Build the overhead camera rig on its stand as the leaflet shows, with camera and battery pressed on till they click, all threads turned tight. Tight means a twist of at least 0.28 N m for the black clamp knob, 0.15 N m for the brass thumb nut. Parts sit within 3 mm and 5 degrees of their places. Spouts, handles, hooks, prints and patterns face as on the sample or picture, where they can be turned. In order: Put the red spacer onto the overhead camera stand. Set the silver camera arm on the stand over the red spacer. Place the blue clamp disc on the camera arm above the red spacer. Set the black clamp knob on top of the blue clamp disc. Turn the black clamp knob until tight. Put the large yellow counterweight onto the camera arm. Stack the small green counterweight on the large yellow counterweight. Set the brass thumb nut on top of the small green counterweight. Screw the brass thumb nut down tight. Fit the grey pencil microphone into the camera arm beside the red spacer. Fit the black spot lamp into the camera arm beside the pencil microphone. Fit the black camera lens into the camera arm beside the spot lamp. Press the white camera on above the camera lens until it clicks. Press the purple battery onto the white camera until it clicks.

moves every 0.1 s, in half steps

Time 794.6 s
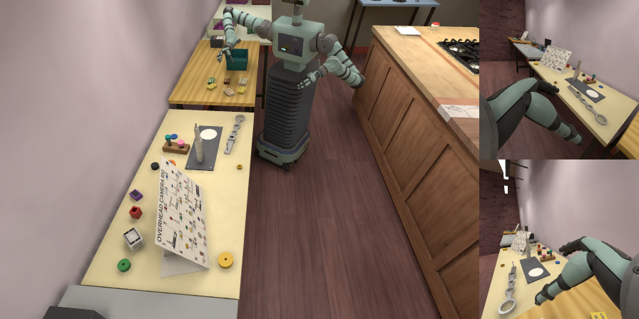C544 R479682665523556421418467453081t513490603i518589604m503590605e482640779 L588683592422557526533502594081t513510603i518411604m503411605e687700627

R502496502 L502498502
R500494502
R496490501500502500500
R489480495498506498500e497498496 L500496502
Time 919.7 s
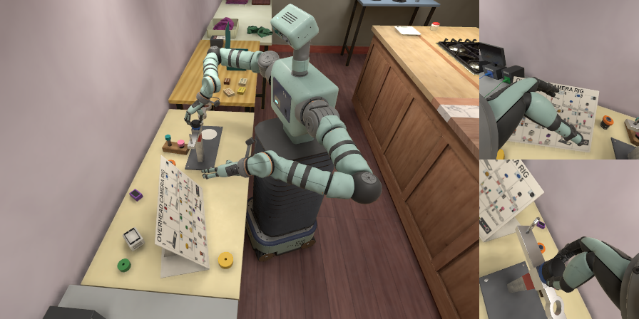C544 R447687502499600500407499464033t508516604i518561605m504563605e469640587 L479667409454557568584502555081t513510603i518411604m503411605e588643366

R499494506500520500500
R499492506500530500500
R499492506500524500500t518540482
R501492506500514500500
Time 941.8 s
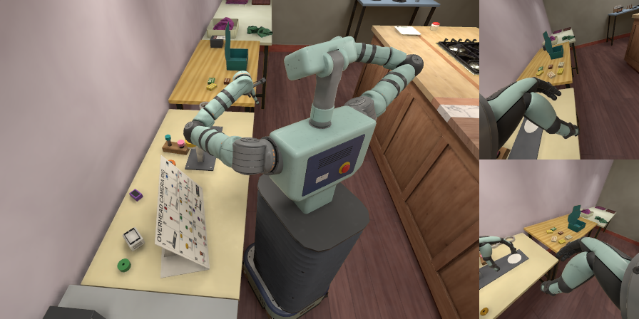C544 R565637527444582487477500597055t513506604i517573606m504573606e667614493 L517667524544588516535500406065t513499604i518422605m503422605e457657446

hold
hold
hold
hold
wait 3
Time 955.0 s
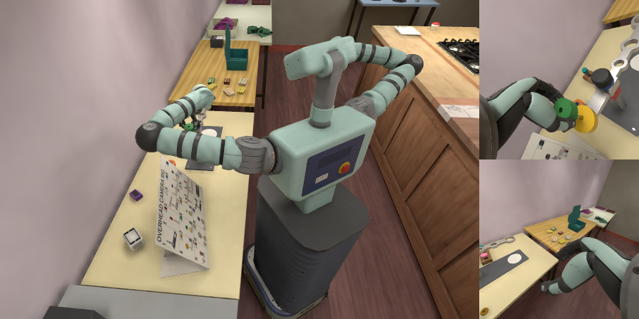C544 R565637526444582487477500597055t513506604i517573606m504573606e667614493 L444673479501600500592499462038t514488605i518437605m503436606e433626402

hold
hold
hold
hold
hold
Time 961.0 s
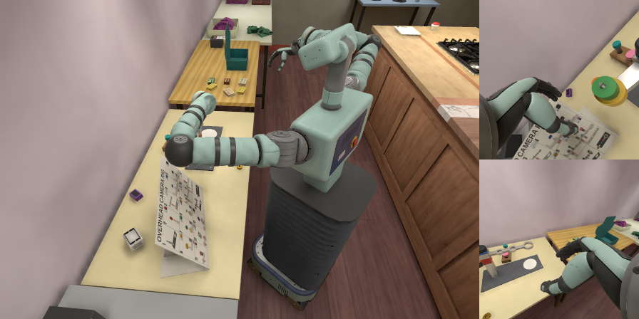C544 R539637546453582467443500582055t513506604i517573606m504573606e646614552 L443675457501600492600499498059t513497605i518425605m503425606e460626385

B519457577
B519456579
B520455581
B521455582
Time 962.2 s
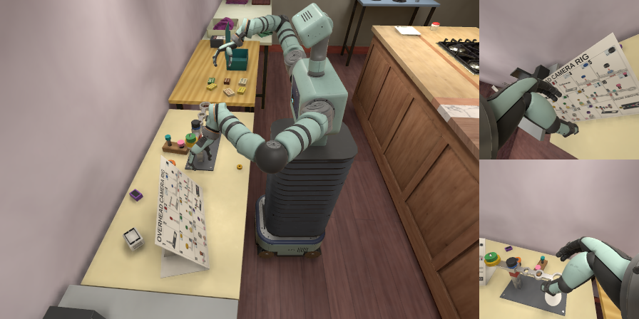C544 R477637552486582444403500524055t513506604i517573606m504573606e553614627 L464675422506600495576499565059t513497605i518425605m503425606e525626379

B514467559
B512470554
B511473548
B510477541
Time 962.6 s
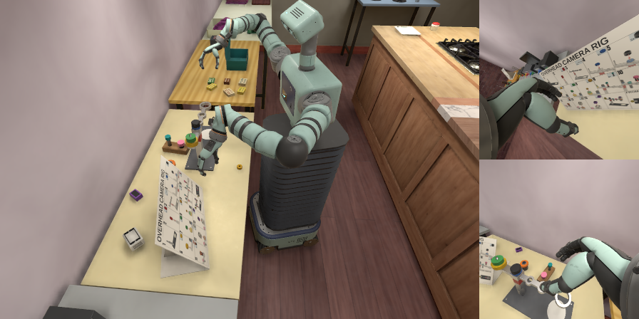C544 R463637547496582442400500507055t513506604i517573606m504573606e526614634 L473675417506600496564499577059t513497605i518425605m503425606e539626384

B508481535
B506484528
B504488520
B503493513
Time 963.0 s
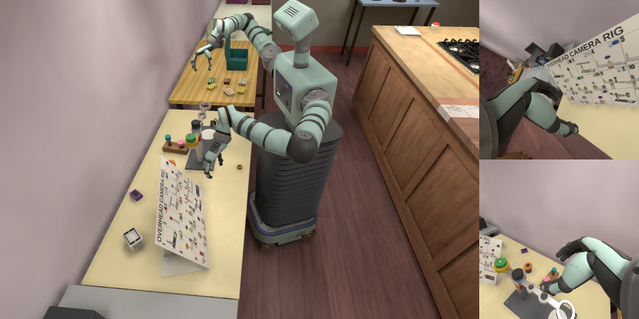C544 R456637543501582442400500498055t513506604i517573606m504573606e511614636 L477675414507600496557499582059t513497605i518425605m503425606e547626388

hold
hold
hold
hold
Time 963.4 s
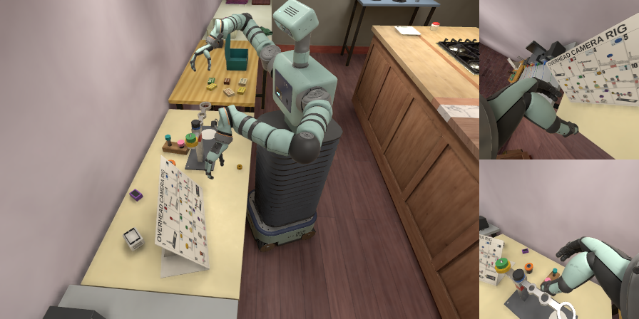C544 R456637542501582442400500497055t513506604i517573606m504573606e509614635 L478675413507600496556499583059t513497605i518425605m503425606e547626388

hold
hold
hold
hold
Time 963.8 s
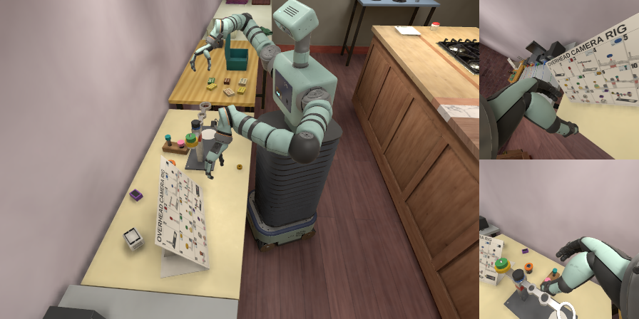C544 R455637542502582442400500498055t513506604i517573606m504573606e509614635 L478675414507600496556499583059t513497605i518425605m503425606e547626388

hold
hold
hold
R509514491503492504500t500503500i500497500m500497500
R518534482505482505500t500508500i500496500
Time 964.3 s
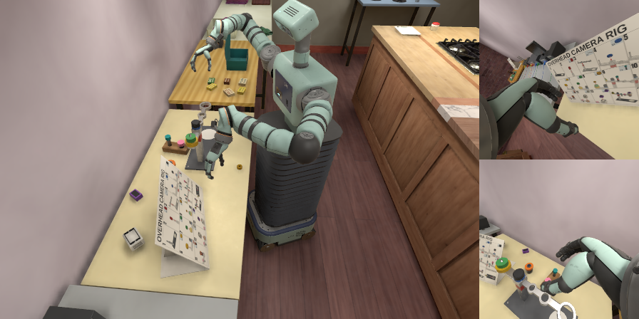C544 R456638541502582443400499495054t513506604i517572606m504573606e509614635 L478675414507600496556499583059t513497605i518425605m503425606e547626388

R525550473507476507500t500502500i500499500m500498500
R530560464507470509500t500507500i500497500m500497500
R531564462508468511500t500498500i500501500m500499500
R532566464509468511500
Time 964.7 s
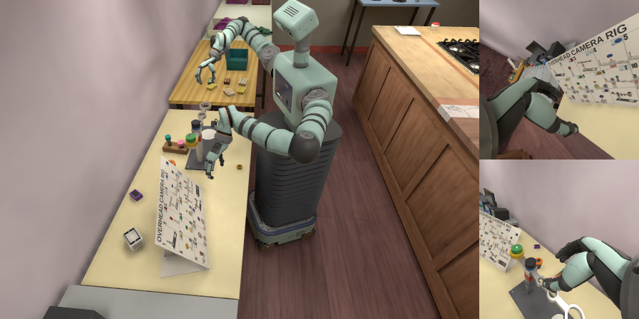C544 R462652534508586449404493474045t513512604i517569606m504570606e504619634 L478675414507600496556499583059t513497605i518425605m503425606e547626388

R532566464509468511500i500501500
R531564462509468511500
R531564462508466511500
R533566463507466509500
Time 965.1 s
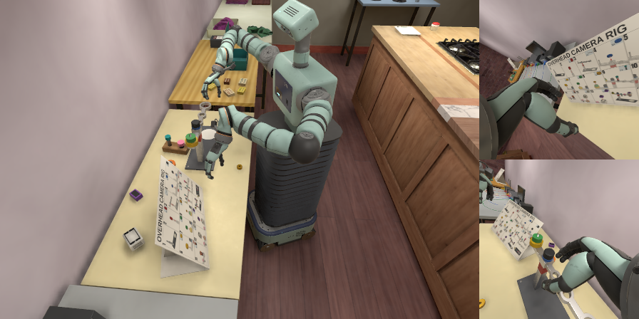C544 R469667526512590458414488450049t513509604i517570606m504570606e495630630 L478675414507600496556499583059t513497605i518425605m503425606e547626388

R533566463509468509500
R531566462509468511500
R531564462509468511500
R533566463509468511500
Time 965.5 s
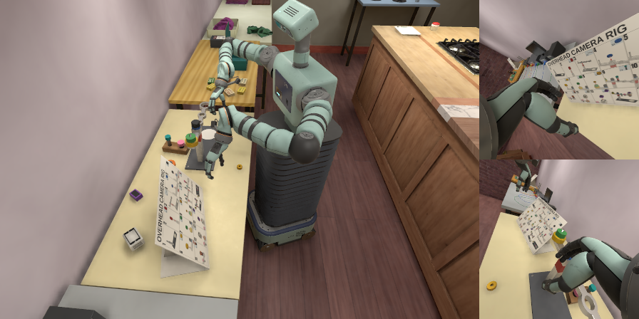C544 R475683518515593468431486429049t513509604i517570606m504570606e487643623 L478675414507600496556499583059t513497605i518425605m503425606e547626388

R533566463508468511500
R532564464508468511500
R532564464509468511500
R533566463509468509500
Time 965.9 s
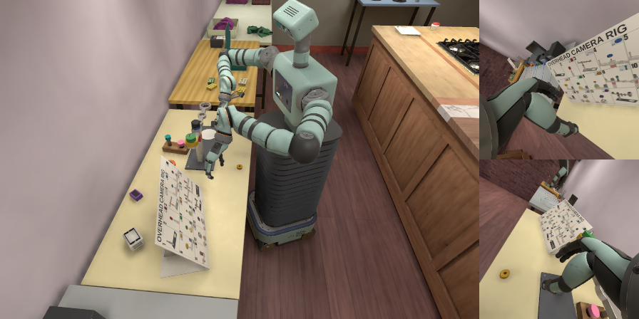C544 R482698510514596477452487413049t513509604i517570606m504570606e481656614 L478675414507600496556499583059t513497605i518425605m503425606e547626388

R533566461509468509500
R531564462509468511500
R532564464508468511500
R532564464508468511500
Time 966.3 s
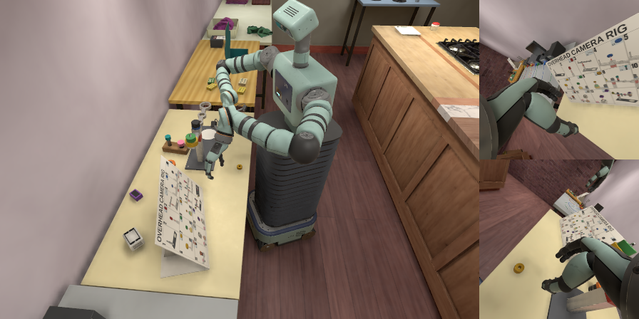C544 R489713502511599487476490403049t513509604i517570606m504570606e478666603 L478675413507600496556499583059t513497605i518425605m503425606e547626388

R533564463509468511500e486528439
R533564463509468511500e488524437
R532566464508468511500e494526436
R532562466507470509500
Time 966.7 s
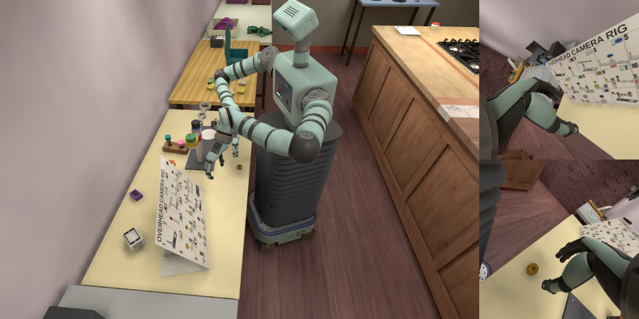C544 R496729493504600496501496400049t513509604i517570606m504570606e476672589 L478675413507600496556499583059t513497605i518425605m503425606e547626388

R527548472507476507500
R520532481505484505500
R509516493503492504500
R504502499
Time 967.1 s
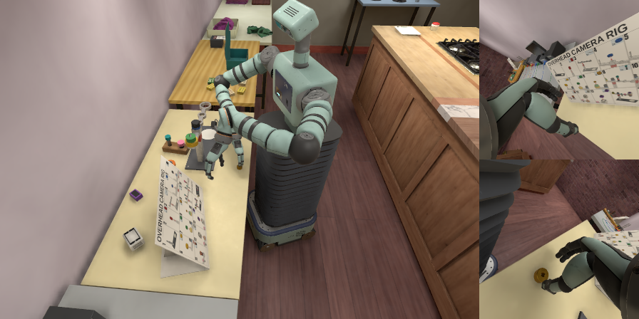C544 R500737489500600500515500401049t513509604i517570606m504570606e476675580 L478675413507600496556499583059t513497605i518425605m503425606e547626388

hold
hold
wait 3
R500498500
hold
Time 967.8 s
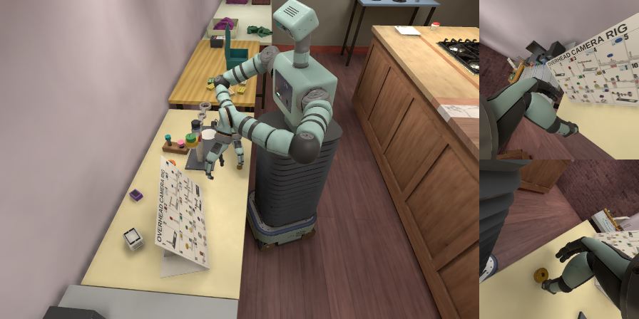C544 R500737489500600500515500401049t513509604i517570606m504570606e476675580 L478675413507600496556499583059t513497605i518425605m503425606e547626388

hold
hold
R501510504
R501524504
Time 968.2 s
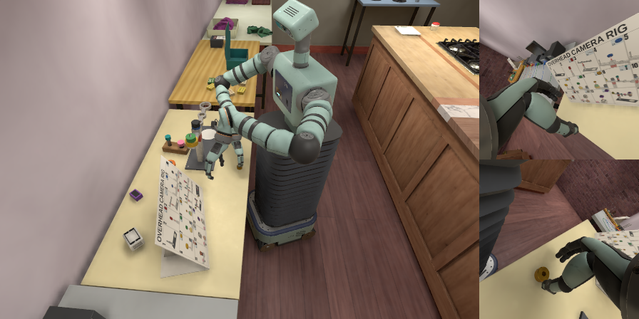C544 R499739489500600500515500401049t513509604i517570606m504570606e476676580 L478675413507600496556499583059t513497605i518425605m503425606e547626388

R502528502
R502524502t500503500i500498500m500497500
R500522502i500499500m500499500
R500522502t500507500i500496500m500497500
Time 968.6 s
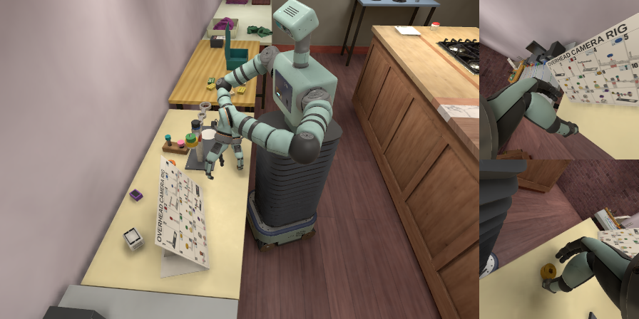C544 R499745489500600500515500401045t513511604i517569606m504568606e478679580 L478675413507600496556499583059t513497605i518425605m503425606e547626388

R502520502t500504500m500495500
R502516502t500503500i500495500
Rt500503500i500498500m500498500
Rt500508499i500495499m500498499
